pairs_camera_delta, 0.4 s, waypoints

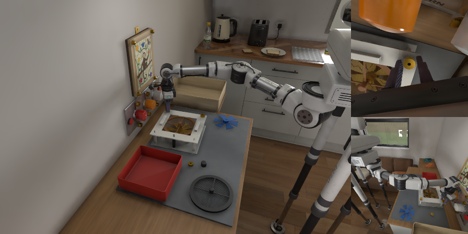R -44 -48 1293, 0 82 57, -16 -56 81, 30. Base. Camera 798, 0 -82 -57

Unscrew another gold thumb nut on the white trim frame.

position x=+0 y=+0 z=+0 grip=-29 | base forward=+0 left=+0 turn_left=+0.0
